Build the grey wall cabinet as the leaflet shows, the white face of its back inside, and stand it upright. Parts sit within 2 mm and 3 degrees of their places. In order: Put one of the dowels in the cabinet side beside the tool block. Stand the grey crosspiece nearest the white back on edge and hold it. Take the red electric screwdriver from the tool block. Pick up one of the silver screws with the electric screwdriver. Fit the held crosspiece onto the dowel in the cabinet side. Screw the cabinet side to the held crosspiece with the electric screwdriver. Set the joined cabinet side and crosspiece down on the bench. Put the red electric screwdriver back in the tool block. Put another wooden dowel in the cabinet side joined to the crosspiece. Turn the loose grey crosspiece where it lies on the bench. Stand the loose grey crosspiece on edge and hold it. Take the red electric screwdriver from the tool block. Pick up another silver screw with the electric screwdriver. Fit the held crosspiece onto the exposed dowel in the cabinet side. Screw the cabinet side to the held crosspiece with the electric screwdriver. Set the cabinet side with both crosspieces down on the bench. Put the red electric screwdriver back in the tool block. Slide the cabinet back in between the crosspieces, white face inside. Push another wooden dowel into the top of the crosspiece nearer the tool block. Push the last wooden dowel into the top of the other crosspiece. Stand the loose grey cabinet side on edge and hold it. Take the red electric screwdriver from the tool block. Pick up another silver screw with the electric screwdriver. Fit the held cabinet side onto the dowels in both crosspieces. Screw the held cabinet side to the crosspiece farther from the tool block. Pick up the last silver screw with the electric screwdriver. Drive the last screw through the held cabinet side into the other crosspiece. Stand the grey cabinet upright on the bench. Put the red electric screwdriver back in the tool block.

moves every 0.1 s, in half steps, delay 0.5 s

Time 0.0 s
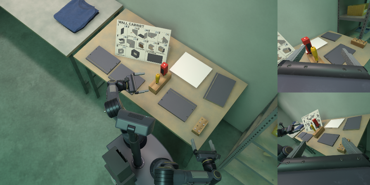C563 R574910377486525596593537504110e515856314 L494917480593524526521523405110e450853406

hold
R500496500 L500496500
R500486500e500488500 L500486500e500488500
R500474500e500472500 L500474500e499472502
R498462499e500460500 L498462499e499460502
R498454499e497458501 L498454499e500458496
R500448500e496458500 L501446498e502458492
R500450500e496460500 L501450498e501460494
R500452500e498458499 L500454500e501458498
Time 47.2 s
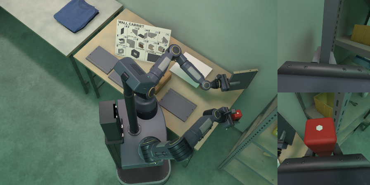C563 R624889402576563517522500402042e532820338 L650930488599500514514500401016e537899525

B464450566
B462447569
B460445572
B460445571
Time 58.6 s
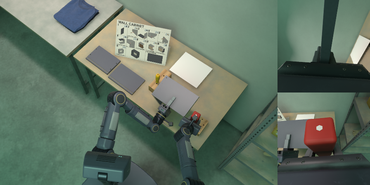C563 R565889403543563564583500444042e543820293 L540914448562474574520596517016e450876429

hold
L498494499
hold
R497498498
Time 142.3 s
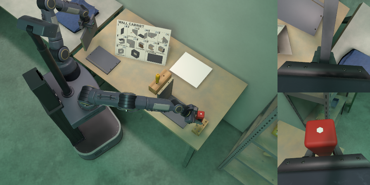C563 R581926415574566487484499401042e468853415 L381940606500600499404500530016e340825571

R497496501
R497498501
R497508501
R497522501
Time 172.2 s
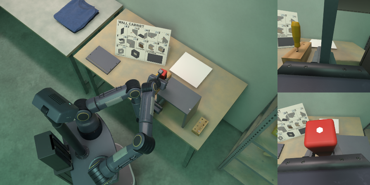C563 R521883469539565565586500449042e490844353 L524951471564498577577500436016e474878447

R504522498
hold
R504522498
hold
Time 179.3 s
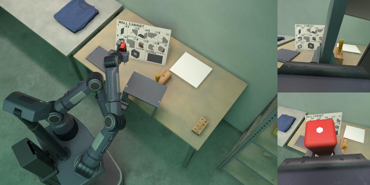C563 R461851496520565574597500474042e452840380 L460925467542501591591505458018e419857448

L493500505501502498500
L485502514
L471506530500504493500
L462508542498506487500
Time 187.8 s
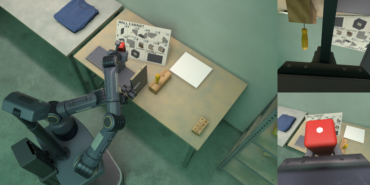C563 R460851496520565574597499474042e452840380 L479947498563503577423500563021e431871430

hold
hold
L499500497
hold
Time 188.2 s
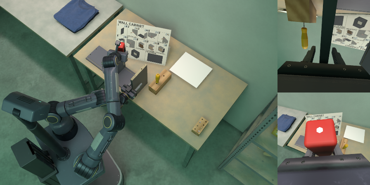C563 R460851496520565574597499474042e452840380 L479947498563501577423500563050e431872429

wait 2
R502504469500490500500 L493498489
R505514440500482500500 L484498479
R512536424499478502500 L471496462
R508562426497478501500 L459496451
R506576430497478501500 L451496444499498497500
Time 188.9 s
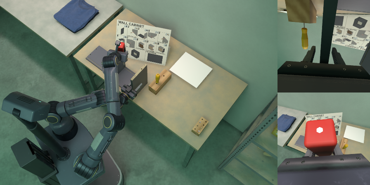C563 R460851496520565574597499474042e452840380 L479948498563501577423500563050e431873429

R506578430499478502500 L446492441494496494500
R508570435499480502500 L448482454484492484500
R505562443497482501500 L452472467474486473500
R501544459498486499500 L454460483461480464500
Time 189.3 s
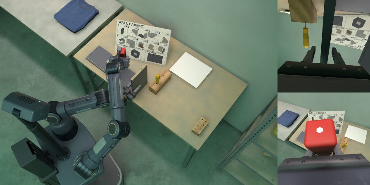C563 R461855486512565575599499484042e461839367 L476947493563501577423500563050e431872427

R499526474500492500500 L456452496451476453500
R498512487 L457448503447472448500
L460446502443470446500e430410545
L460446502443470446500
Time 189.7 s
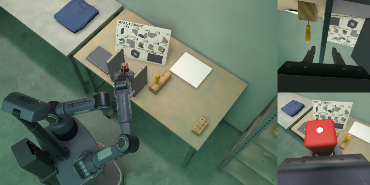C563 R463872472500565576600500500042e471843350 L465946482561502579421508561050e430867422

L461446500443472446500
L462448499445472447500
L462448499445472447500
L464448498445472447500
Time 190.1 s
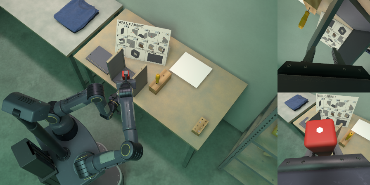C563 R464879465495566575600500507042e475846344 L456936479549513586422551537050e421851430

L465448496445472447500
L465446496445472447500
L468444495443470446500
L473446498445472447500
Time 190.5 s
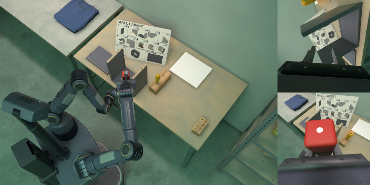C563 R464879466495566575600500507042e475846344 L447925480539533586448585491050e400832440

L482446503445472447500
L500444516445472447500
L522442529445472447500
L541446540447474451500
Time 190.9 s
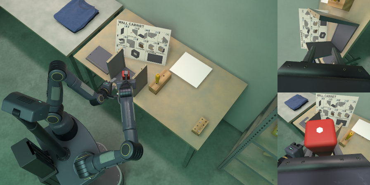C563 R464879466495566575600500507042e475846344 L440914479539552576490585448050e372820446

L552448546451476453500
L542458538463482465500
L525474524478488478500
L510486510490494490500
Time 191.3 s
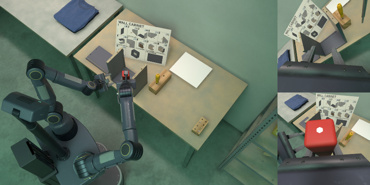C563 R464879466495566575600500507042e475846344 L437902480548564560533551420050e346817445

hold
hold
hold
hold
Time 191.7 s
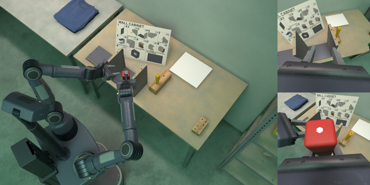C563 R464879466495566575600500507042e475846344 L446891489560565547557506418050e343817445

hold
R498498499 L498500496
hold
hold
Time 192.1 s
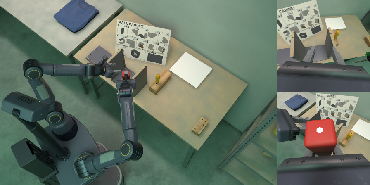C563 R464879466495566575600500507042e475846344 L448890491562564545559500419050e344818445

hold
B501499502
B505495506
B510489512
B516483519
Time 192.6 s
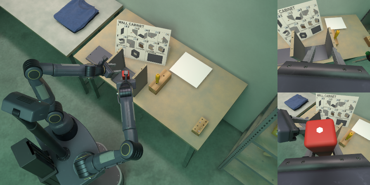C563 R464879466495566575600500507042e475846344 L448890491562564545559500419050e344818445

B522477526
B527472533
B531469538
B536464543
B539461547
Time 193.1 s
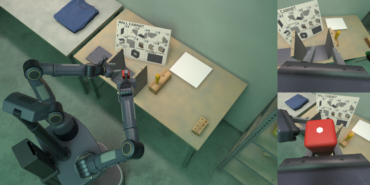C563 R465879467494566575600499509042e478846346 L448890492561564546561500420050e345818444

B543457551
B547454555
B550452558
B550452559
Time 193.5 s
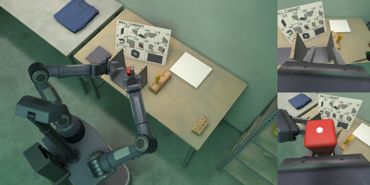C563 R471879473486566574598500518042e496846354 L452890496556564552568500427050e354818439

B551450561
B551451560
L498498496 B551451560
B549452558
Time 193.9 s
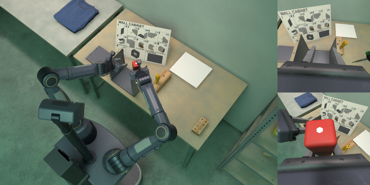C563 R479879484475566571594499533042e523846370 L457890504548564560578500438050e369818433

B547454556
B544457552
B541460549
B537463545
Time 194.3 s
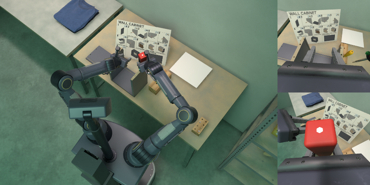C563 R487879498463566566587500550042e550846394 L462890514536564568588500453050e388818428

B534466541
B528471534
B524475529
B519481523
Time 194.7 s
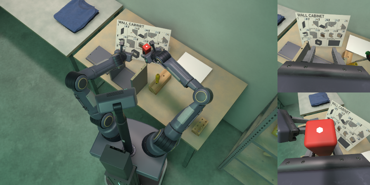C563 R492879513452566558577500564042e572846421 L465890524524564573595500469050e406818427

B513487516
B507492509
hold
hold
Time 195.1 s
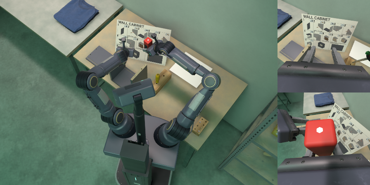C563 R494879524445566552569500573042e584846442 L465890532515564575598500481050e419818428

hold
hold
hold
hold
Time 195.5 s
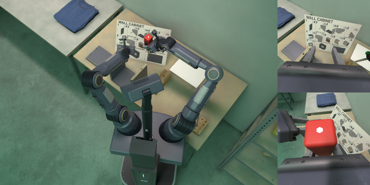C563 R494879529443566549565500576042e589846452 L465890535511565576599500486050e424818428

hold
R507508495
R517524494
R534548490
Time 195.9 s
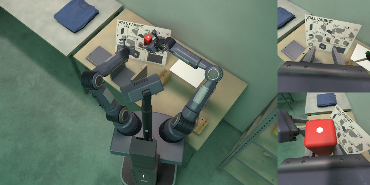C563 R494879529443566549565500576042e589846452 L465890535511564576599500486050e425818429

R547568486
R557586482
R558592483
R564598482
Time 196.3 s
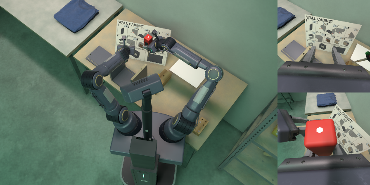C563 R494880529443566549565500576042e589846452 L465890535511564576599500486050e425818429

R561594482
R558592483
R553590484
R535574488
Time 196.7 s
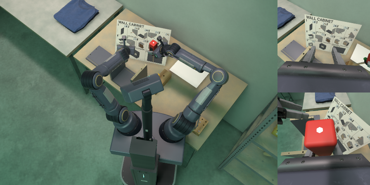C563 R503894527443566549565500576042e597850448 L465890535511564576599500486050e425818429

R517560491
R506540497
R501524498
R499508497
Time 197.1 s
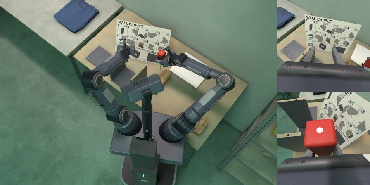C563 R517916523443566549565500576042e607858444 L465890535511564576599500486050e425818429

hold
hold
hold
R500504500
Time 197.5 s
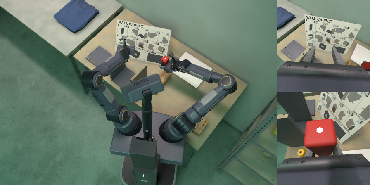C563 R522930522443566549565500576042e610864445 L465890535511564576599500486050e425818429

R501512503
R499518502
R500520500
R499520497
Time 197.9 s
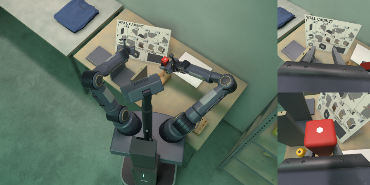C563 R522931522443566549565500576042e610864445 L465890535511564576599500486050e425818429

R500520496
R499518497
R499518497
R499512497
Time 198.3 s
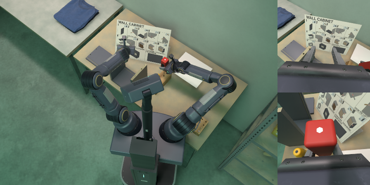C563 R522935523443566549565500576042e610865447 L465890535511564576599500486050e425818429

R499506497
hold
hold
R501498498
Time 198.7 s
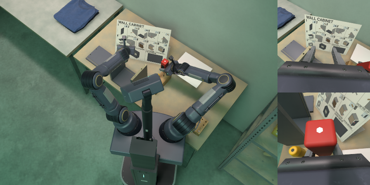C563 R522939523443566549565500576042e609866448 L465890535511564576599500486050e425818429

hold
hold
R499500497
R499506497
R499514497
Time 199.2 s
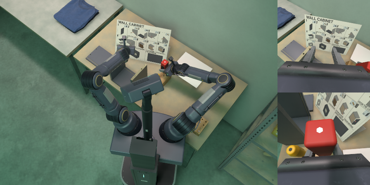C563 R522941523443566549565500576042e608867449 L465890535511564576599500486050e425818429

R499520497
R499524497
R499526497
R501520498
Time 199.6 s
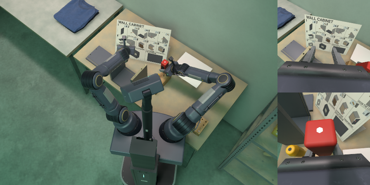C563 R522942523443566549565500576042e609867449 L465890535511564576599500486050e425818429

R499512497500500500528
hold
hold
hold
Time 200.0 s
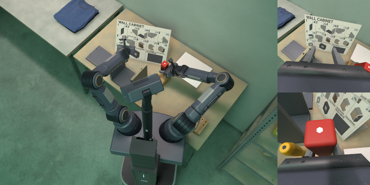C563 R522947523443566549565500576042e607867451 L465890535511564576599500486050e425818429

hold
hold
hold
hold
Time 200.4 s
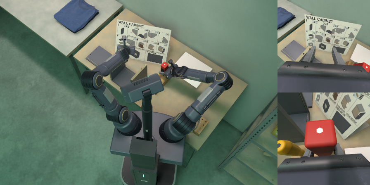C563 R522950523443566549565500576055e606868453 L465890535511564576599500486050e425818429

R507496492
R516490484
R534482469
R547478458499502502500
R560476456499510506500
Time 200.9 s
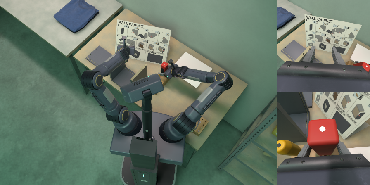C563 R522950523443566549565500576070e606868453 L465890535511564576599500486050e425818429

R564478461499520513540
R566484474498534524500
R574488485493548535500e482428464
R579492504495554541500e494464471
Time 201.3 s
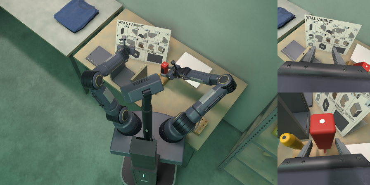C563 R527947518443566549565500576070e610868448 L465890535511564576599500486050e425818429

R589498522497554542500e519514472
R596504542498548543500e546562464
R599508557499540546500e562600457
R600512555501534547500e562624448
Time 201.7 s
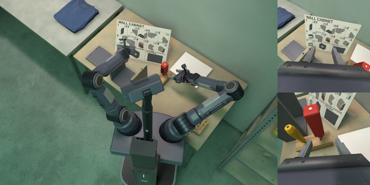C563 R542943511445559559578511562070e617862433 L465890535511564576599500486050e425818429

R597512547501528542500e538594462
R595514536501520542500e508530498
R588516523498512547500e493498524
R584516514494506550500
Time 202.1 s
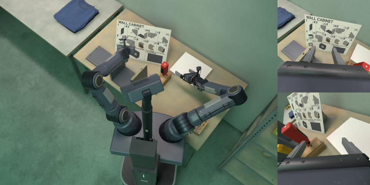C563 R561943518453545576587540529110e620862426 L465890535511564576599500486050e425818429

R582520499487498555500
R579522483479486560500
R563518467469478558500
R545516459464472551500
